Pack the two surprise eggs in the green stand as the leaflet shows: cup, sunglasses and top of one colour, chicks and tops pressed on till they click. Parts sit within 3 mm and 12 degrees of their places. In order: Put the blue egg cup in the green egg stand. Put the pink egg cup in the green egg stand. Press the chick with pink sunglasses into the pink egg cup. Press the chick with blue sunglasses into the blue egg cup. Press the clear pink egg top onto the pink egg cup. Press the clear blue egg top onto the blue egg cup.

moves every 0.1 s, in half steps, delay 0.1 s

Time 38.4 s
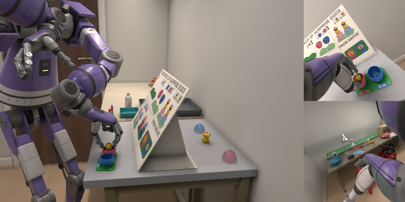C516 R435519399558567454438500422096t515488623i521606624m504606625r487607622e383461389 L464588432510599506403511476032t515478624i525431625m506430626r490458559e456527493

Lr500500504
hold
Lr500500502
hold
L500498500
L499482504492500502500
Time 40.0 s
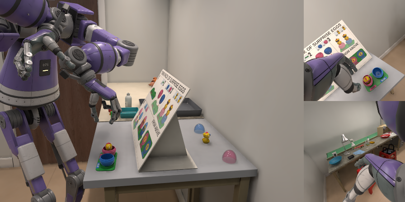C516 R435519399558567454438500422096t515488623i521606624m504606625r487607622e383461389 L460567436497600500400497506036t515479624i524427625m506428626r490460566e472515503

L503480493519506492500e492454467
L512488491508488490500e491462469
L517496494498474490500e490474474
L519504495493468489500
L518502496491470490500
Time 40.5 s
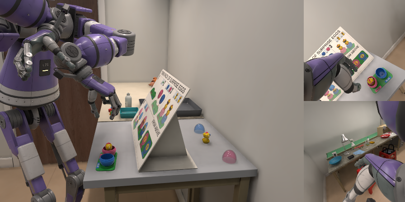C516 R435519399558567454438500422096t515488623i521606624m504606625r487607622e383462389 L461563435503599511400503504036t515479624i524427625m506428626r490460566e470505496

L514506497492474492500
L511504495494476493500
L511504495497480495500
L510502498497484495500
hold
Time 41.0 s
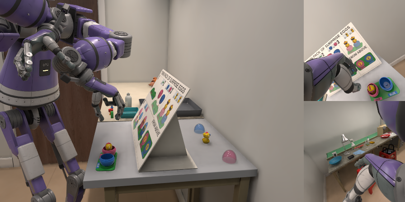C516 R435519399558567454438500422096t515488623i521606624m504606625r487607622e383461389 L465564433508599507402509482036t515479624i524427625m506428626r490460566e467507493

L500500500500498498500
hold
hold
hold
B503495499
B509488497
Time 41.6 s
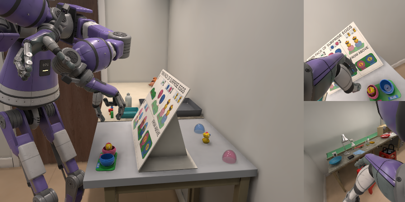C516 R435519399558567454438500422096t515488623i521606624m504606625r487607622e383461389 L466564433510599506403511477036t515479624i524427625m506428626r490460566e466508492

B516480495
B521473494
B523470494
B524468493
B523470493
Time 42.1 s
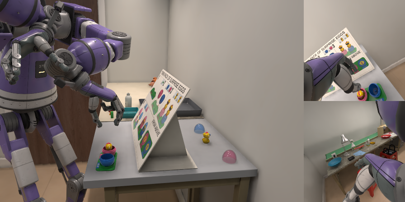C516 R435519387558567453437500423096t515488623i521606624m504606625r487607622e382461376 L466564421510599506403511478036t515479624i524427625m506428626r490460566e468508477

B519475494
B514481496
B508489497
B505496498
B513498498
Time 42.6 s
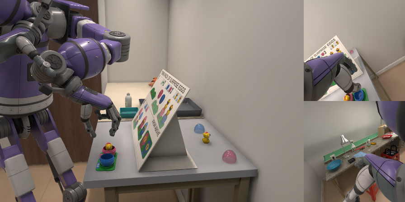C516 R434519368557567452435501424096t515488623i521606624m504606625r487607622e381461360 L466565401510599506403511481036t515479624i524427625m506428626r490460566e468508460

B528494496
B543490494
B552487492
L505504495 B554487491
B550488492
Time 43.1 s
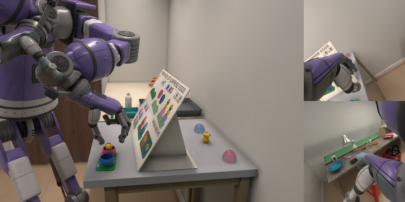C516 R444519355556567451434500425096t515488623i521606624m504606625r487607622e391461348 L476565388510599506402511482036t515479624i524427625m506428626r490460566e480508447

B538491494
B525494496
hold
hold
hold
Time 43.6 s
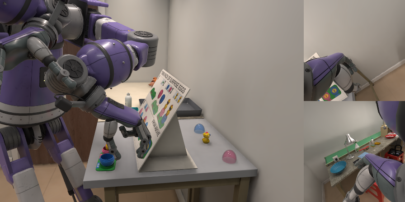C516 R454519340555567450432500427096t515488623i521606624m504606625r487607622e401461335 L487565372510599506402511484036t515479624i524427625m506428626r490460566e492508431

hold
hold
hold
hold
hold
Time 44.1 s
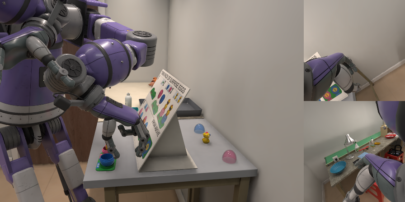C516 R454519341555567450432500427096t515488623i521606624m504606625r487607622e400461335 L486565373510599505402511484036t515479624i524427625m506428626r490460566e491508432

hold
L508502504505500503500
L523506512511500509500
L541510525520498517500
L558514538529498526500
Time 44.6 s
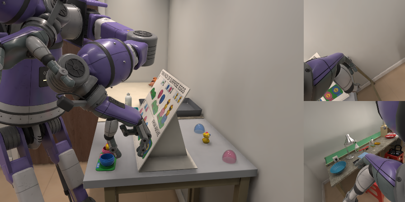C516 R453519341555567450432500427096t515488623i521606624m504606625r487607622e400461335 L488565375508599509402509485036t515479624i524427625m506428626r490460566e492508433

L570516549534500535500
L577516560533502544500
L580512567529504554500
L580508574521506560500
L578502576513506563500
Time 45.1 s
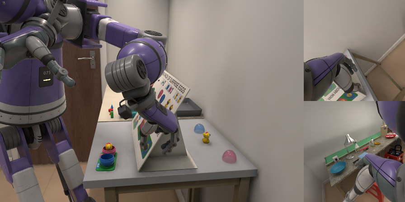C516 R453519342555567450432500427096t515488623i521606624m504606625r487607622e400461335 L505568389475590536404479484036t515479624i524427625m506428626r490460566e500507442

L571498574504508560500
L563496568494508554500
L552494559487506546500
L545492551487506538500
L533492538489506526500
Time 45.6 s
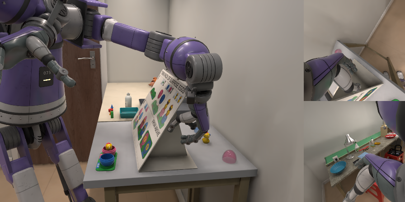C516 R453519342555567450432500426096t515488623i521606624m504606625r487607622e400461335 L521567407436566540425434490036t515479624i524427625m506428626r490460566e507507455

L520496523492504515500
L507498508495500506500
hold
L500500500
hold
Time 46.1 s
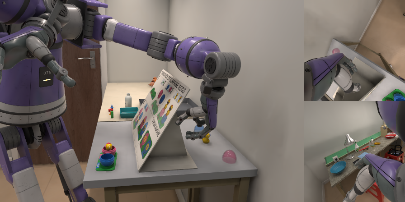C516 R453519342555567450432500427096t515488623i521606624m504606625r487607622e400461335 L526566413429559538435424496036t515479624i524427625m506428626r490460566e509507459

hold
L500500500500502500500
L503500503497506503500
L504498507493512504500
L508498512490516507500e508492518
L510498518485524511500e512488524
L514496523481530512500e511488530
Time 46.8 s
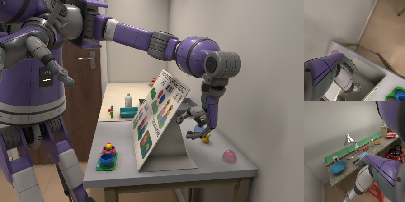C516 R453519342555567450432500427096t515488623i521606624m504606625r487607622e400461335 L527565414430559541437422504036t515479624i524427625m506428626r490460566e510507461

L515496529477536514500e514488538
L517496533473540515500e515488541
L518498536469546516500e515486548
L519496540467548515500e514484550
L518498543464550513500e511484555
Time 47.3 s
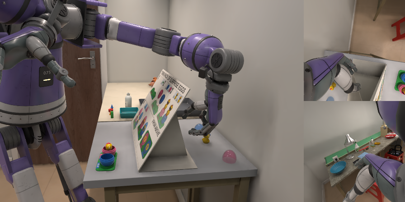C516 R453519342555567450432500427096t515488623i521606624m504606625r487607622e400461335 L530565421437560550452420536036t515479624i524427625m506428626r490460566e513503472

L521498546459554511500e509482562
L521500548456556507500e508480565
L519500548456554506500e504482566
L518500545454552502500e499482565
L516500545453550498500e496482568
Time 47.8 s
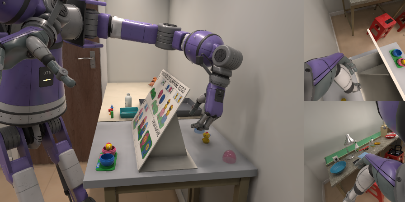C516 R453519342555567450432500427096t515488623i521606624m504606625r487607622e400461335 L537565434459575551492441580036t515479624i524427625m506428626r490460566e515498488

L516500543453546492500e492482569
L517502541452544488500e489486566
L516500537455540485500e488486561
L515500533459534483500e485488559
L515500533460530481500e483490558
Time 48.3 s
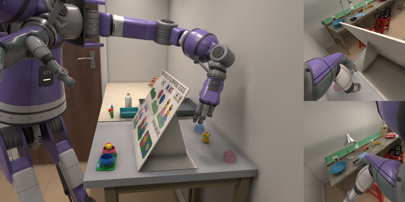C516 R453519342555567450432500427096t515488623i521606624m504606625r487607622e400461335 L542566443481593530523475594036t515479624i524427625m506428626r490460566e513494505

L513500529464526480500e483492552
L512498526468522479500e481490546
L509500522473518479500e482494541
L512496519477514480500e484494535
L510500518483510485500e486498528
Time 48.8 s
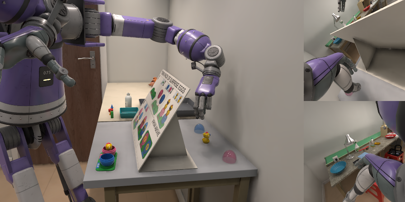C516 R453519342555567450432500427096t515488623i521606624m504606625r487607622e400461335 L546566450503600500544499590036t515479624i524427625m506428626r490460566e509491518

L509498514486508488500e488498523
L503500510491506490500e492498515
L502500506494502494500
L503496501497500497500
hold
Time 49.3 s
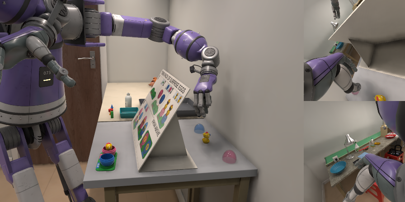C516 R453519342555567450432500427096t515488623i521606624m504606625r487607622e400461335 L548565453515598485551505586036t515479624i524427625m506428626r490460566e506491524

hold
L508526512502502499500
L519552526504502499500
L523564533506504498500
L523562533505504496500t500503500i500498500m500497499
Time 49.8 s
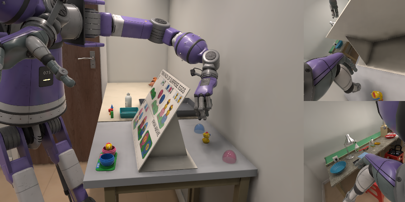C516 R453519342555567450432500427096t515488623i521606624m504606625r487607622e400461335 L550570456516598486552504585036t515479624i524427625m506428626r490460566e507493522

L518554530505502496500t500505500i500495500m500495499
L514544523503502497500
L509526514
L504510505502500499500
hold
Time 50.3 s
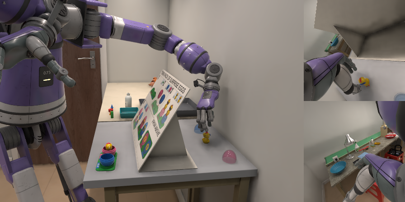C516 R453519342555567450432500427096t515488623i521606624m504606625r487607622e400461335 L555583463517598488554501584045t515483624i524423626m506423625r490460566e508500518

hold
L500514500500498500500
L500530500500496500500
L500536500500496500500
L499528498
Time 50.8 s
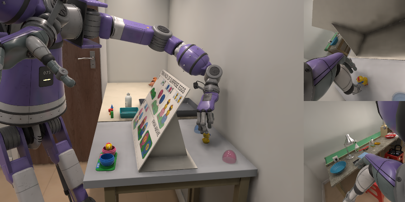C516 R453519342555567450432500427096t515488623i521606624m504606625r487607622e400461335 L555586463517598489553500585046t515483624i524422626m506423625r490460566e508501517

L500516500
hold
hold
Lt500497500i500503500m500502500
Lt500491500i500509500m500508500
Lt500488500i500512500m500511500
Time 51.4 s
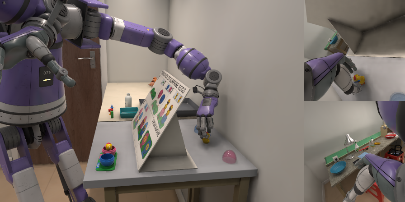C516 R453519342555567450432500427096t515488623i521606624m504606625r487607622e400461335 L555590463518598489552500585045t515483624i524423626m506423625r490460566e508503516

Lt500489500i500513500m500511500
Lt500490500i500511500m500511500
Lt500497500i500506500m500504500
Lt500502500i500501499m500504500
Lt501497499i499503499m500500499
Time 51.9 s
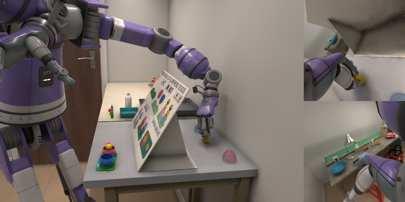C516 R453519342555567450432500427096t515488623i521606624m504606625r487607622e400461335 L555590463518598489552500585019t515471625i524438626m506437625r490460566e508503516

Lt501491498i499505499m500502499r500500498
Lt501486496i499506498m500503498r500500497
Lt501488497i499506498
Lt501488497i499508498m500505499r500500497
Lr500500497
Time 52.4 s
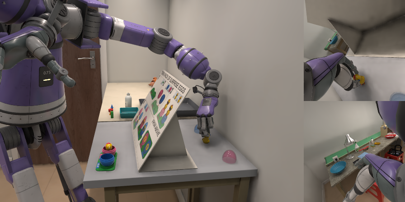C516 R453519342555567450432500427096t515488623i521606624m504606625r487607622e400461335 L555590463518598489552500585017t515469624i524438626m506438625r490459563e508503516

hold
Lr500500497
L499498498500498500500t502490497i499507498m500504498
L491476486499492503500t501491498i499506498m500503499r500499497
L482450470497486505500t501492498
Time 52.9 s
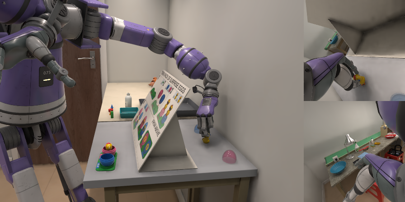C516 R453519342555567450432500427096t515488623i521606624m504606625r487607622e400461335 L555589462517598490551500586015t515469624i524439626m506439625r490459559e508503516

L477424459497480505500r500499498
L477408453495478504500m500501500r500499499
L479396454492476502500t499505502i500497501m500500501r500501509
L485394459490478501500t500504502i500498501m500499501r500502509
L491394463489480499500t500499500i500500501m500501500r500501505
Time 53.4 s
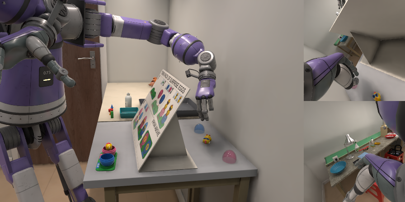C516 R453519341555567450432500427096t515488623i521606624m504606625r487607622e400461335 L549567451517598488534505594007t515464623i523443625m506442625r490459561e505494525

L493394464491482499500t500500501i500499500m500501500r500500502
L495430478493488498500m501500500r500500501
L497472490m500499500
hold
hold
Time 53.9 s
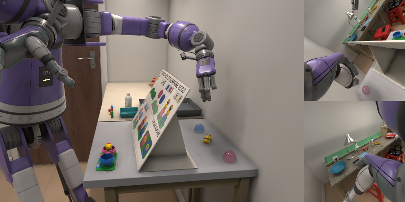C516 R453519342555567450432500427096t515488623i521606624m504606625r487607622e400461335 L548549445520597485524510597009t515465625i523442625m506441625r490460566e502489531

L506526513504504501500t500503500i500496501m500497501
L513554527509510501500t500509500i500491501m500491501
L519576540511514501500t500514499i500486500m500486500
L523588547513518502500t500517500i500483500m500483500
L523594547513518502500t500518500i500482500m500482500
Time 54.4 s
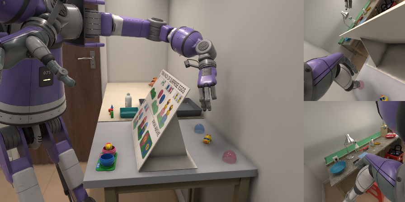C516 R453519342555567450432500427096t515488623i521606624m504606625r487607622e400461335 L551561452518598489531505595030t515475624i523431625m506430625r490460566e503491528

L521592546513516500500m500488500
L518582538512514498500e515526466
L514570531510512499500e515522466
L511560522508508500500
L506548513
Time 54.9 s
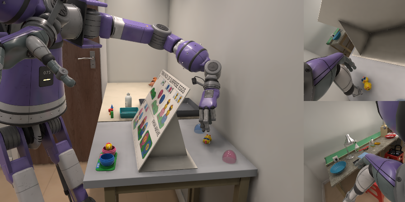C516 R453519342555567450432500427096t515488623i521606624m504606625r487607622e400461335 L556583462516599496543496590060t515490625i523416626m506416625r490460566e507499520

L501526504
L500510500
L500500500
hold
L500504500
L503520501
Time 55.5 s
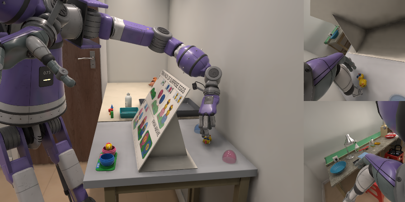C516 R453519342555567450432500427096t515488623i521606624m504606625r487607622e400461335 L556588463517599498544495590060t515490625i523416626m506416625r490460566e508502517

L503536501500498500500
L501542502
L500536500
L500520500
hold
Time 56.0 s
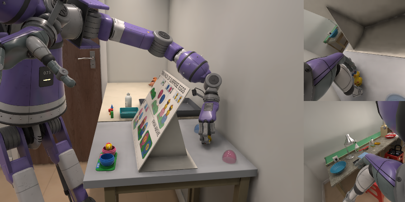C516 R453519342555567450432500427096t515488623i521606624m504606625r487607622e400461335 L556596463516599498543495590060t515490625i523416626m506416625r490460566e508507514

hold
Lt500496500i500502500m500503500
Lt500490500i500507500m500508500
Lt500487500i500511500m500512500
Lt500489500i500511500m500512500
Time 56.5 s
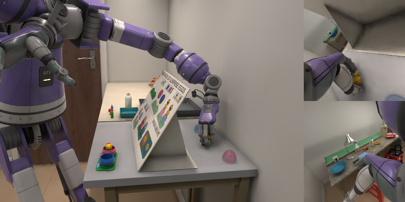C516 R453519342555567450432500427096t515488623i521606624m504606625r487607622e400461335 L556596463517599498543495590054t515487625i523418626m506419625r490460566e508508513

Lt500500499i500502500m500501500
Lt500497499i500501499m500501499r500500499
Lt501491498i500502499m500502498r500500497
Lt501488498i500505499m500505498
Lr500500497
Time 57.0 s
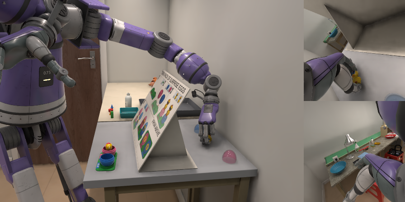C516 R453519342555567450432500427096t515488623i521606624m504606625r487607622e400461335 L556596463517599498543495590039t515479624i524425625m506426625r490460564e508508513

Lt500489498i499507499m500507499r500500497
hold
Li499507499r500500497
Lr500499497
L497496499
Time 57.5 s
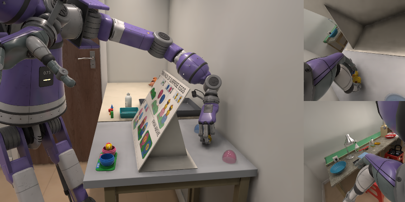C516 R453519342555567450432500427096t515488623i521606624m504606625r487607622e400461335 L556596463517599498543495590037t515479624i524426625m506427625r490460560e508508513

L488476495504500499500
L477450493507502496500r500499498
L467422489510504493500e493436544
L463406490512504492500e489432545
L473392494511504494500r500499499
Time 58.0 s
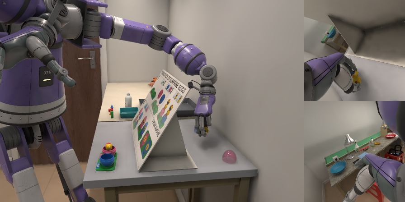C516 R453519342555567450432500427096t515488623i521606624m504606625r487607622e400461335 L551584462521598503544488589037t515479624i524426625m506427625r490458557e507500520

L482388503
L497384511503502501500
L505384517
L510386518
L512384517501502504500e491470511
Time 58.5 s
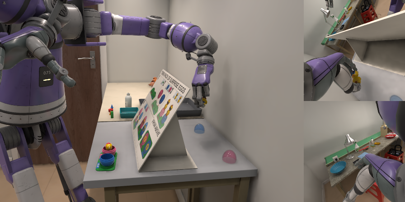C516 R453519342555567450432500427096t515488623i521606624m504606625r487607622e400461335 L549555464523597507546484587037t515479624i524426625m506427625r490457556e502488530

L505388515499506504500e495470506
L494390508499512504500
L472400496499522504500
L450410482499530503500
L437434472501536502500
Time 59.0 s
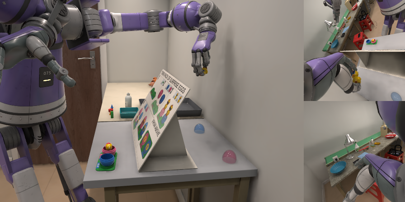C516 R453519342555567450432500427096t515488623i521606624m504606625r487607622e400462335 L546527466521598503556486581037t515479624i524426625m506427625r490457556e501482532

L430452465501540504500
L425468461499540504500
L418482461499538504500
L411502465499536504500
L408526468497532505500e501500497
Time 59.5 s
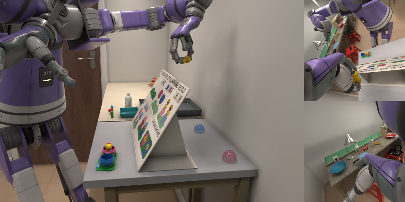C516 R453519341555567450432500427096t515488623i521606624m504606625r487607622e400462335 L526517456519598497580487558037t515479624i524426625m506427625r490457556e502479530

L413556475498522507500e496508508
L424578484498512507500e492516515
L432592492498504507500
L437594494495500506500
L438596496
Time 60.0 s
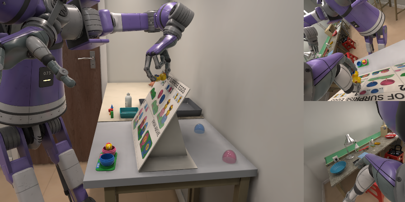C516 R453519342555567450432500427096t515488623i521606624m504606625r487607622e400462335 L505535451514599493588491546037t515479624i524426625m506427625r490457556e501482532

L438596496497500505500
L436598497497500505500
L440596496497500505500
L438596496497500505500e509518489
L437592501
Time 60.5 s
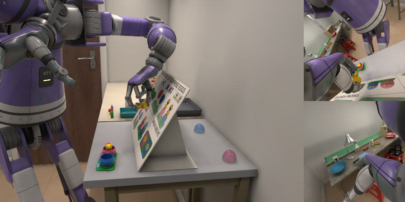C516 R453519342555567450432500427096t515488623i521606624m504606625r487607622e400462335 L489561450510599491589496546037t515479624i524426625m506427625r490457556e501489533

L441586506496498501500
L440584510
L446574515
L451564517499500498500
L455556518499500496500
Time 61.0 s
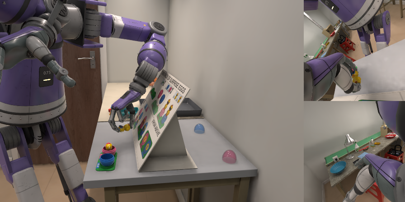C516 R453519342555567450432500427096t515488623i521606624m504606625r487607622e400461335 L473582452509599490588497547037t515479624i524426625m506427625r490457556e503496529

L458550519
L464542518497500497500
L469536516
L474530512499498498500
L482524510
